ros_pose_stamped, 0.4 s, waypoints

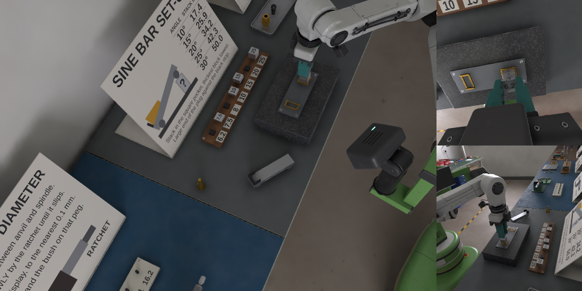R 774 -29 113, 0 0 -100, 17 -98 0, 23. Camera 455 697 1175, 32 -33 -89, -81 -58 -7
pose: {position: {x: 0.7744, y: -0.0293, z: 0.1132}, orientation: {x: 0.996, y: 0.087, z: 0.001, w: 0.000}}
gripper: {position: 0.0227}

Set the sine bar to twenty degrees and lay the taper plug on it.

pose: {position: {x: 0.7729, y: -0.0301, z: 0.1099}, orientation: {x: 0.996, y: 0.087, z: 0.000, w: 0.000}}
gripper: {position: 0.0000}
